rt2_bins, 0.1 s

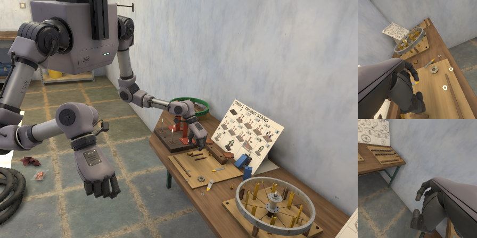R 440 -419 362, 0 0 -100, 93 -37 0, 10, tips 15 28 108, 22 64 110, 5 43 74, -11 40 66, -27 38 60. L 439 303 125, 0 0 -100, -95 31 0, 15, tips 15 -25 109, 23 -66 110, 5 -44 74, -11 -40 66, -27 -37 59. Base. Camera 843 -871 871, -36 83 -42, 90 43 6

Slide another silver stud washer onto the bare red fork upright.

0 128 128 128 128 128 128 227 128 128 128 128 128 128 128 128 128 128 128 128 128 128 128 128 122 115 128 128 118 216 128 130 128 128 129 128 128 128 128 128 128 128 128 128 128 128 128 128
